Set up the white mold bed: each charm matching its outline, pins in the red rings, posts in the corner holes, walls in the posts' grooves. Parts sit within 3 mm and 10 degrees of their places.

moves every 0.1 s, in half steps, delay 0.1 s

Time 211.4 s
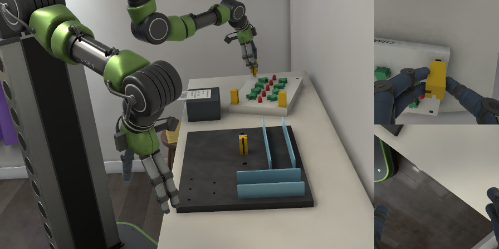C526 R470624439500600500563500422126t500425646i512574647m488574647e421537480 L551646679522597486536505593015t500516645i512483646m488483647e462587620

hold
L500500500502502498500t500477489
L500504498
L498508498
L498510500500500500500
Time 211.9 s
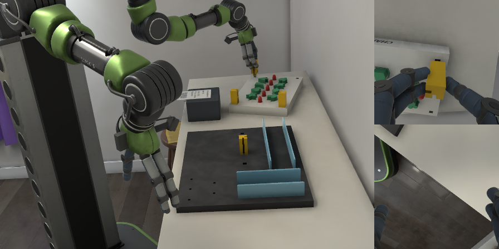C526 R470624439500600500563500422126t500425646i512574647m488574647e421537480 L552647679522597486537505593015t500516645i512483646m488483647e462587620

L498512500
L498512502
L498512500
L498512500
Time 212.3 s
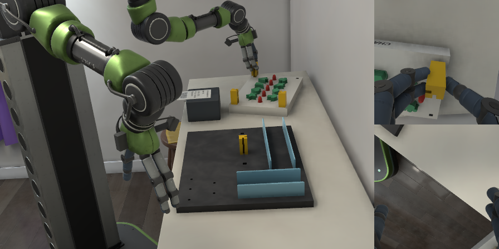C526 R470624439500600500563500422126t500425646i512574647m488574647e421537480 L552649679522597486537505593015t500516645i512483646m488483647e463587620

L498510500
L498506500
hold
hold
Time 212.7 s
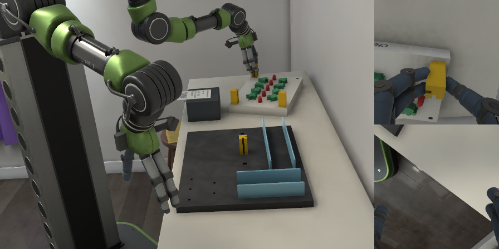C526 R470624439500600500563500422126t500425646i512574647m488574647e421537480 L552651679522597486537505593015t500516645i512483646m488483646e463587620

hold
Lt500488496i500510497m500512496
Lt500501500i500501500m500501500
L498500500t500502500i500499500m500499500
Lt500503500i500498500m500498500
L498498500t500503500i500497500m500497500
L498492500t500504500i500496500m500496500
